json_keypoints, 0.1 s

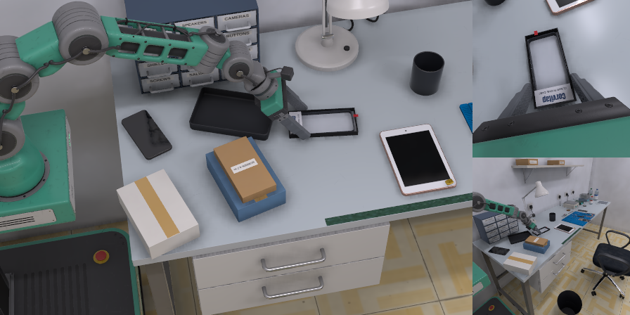R 755 54 19, 58 -9 -81, -16 -99 0, 79. Camera 435 -1204 1474, 7 63 -78, 98 -18 -5
{"arm": {"points": [685.0, 65.6, 115.9, 762.3, 103.3, 18.6, 746.7, 5.3, 18.8]}}

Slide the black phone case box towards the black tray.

{"arm": {"points": [685.0, 65.7, 116.0, 763.6, 110.8, 18.9, 745.6, -2.0, 19.0]}}
